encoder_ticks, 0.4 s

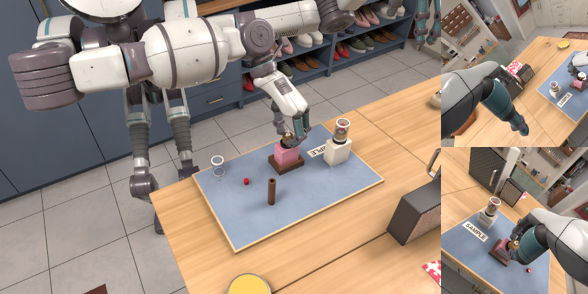R joints 147 -12 -90 98 -106 80 -94, 516 416 1002, 0 -2 -100, 89 46 -1, 25, tips 21 37 152, 33 82 153, 9 83 154. L joints -32 84 121 96 93 -106 1, 456 699 1234, 0 0 -100, -100 0 0, 119, tips 21 14 152, 30 -130 154, 6 -130 154. Torso joints 287. Camera 1145 214 1606, -71 3 -70, 13 99 -8
3724,1917,1029,3159,837,2959,977,25,21,37,152,33,82,153,9,83,154,1681,3004,3423,3139,3110,847,2057,119,21,14,152,30,-130,154,6,-130,154,287

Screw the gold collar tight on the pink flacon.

3675,1999,1036,3156,967,2700,447,25,21,37,152,33,80,153,9,82,154,1682,3003,3424,3138,3109,846,2056,119,21,14,152,30,-130,154,6,-130,154,286
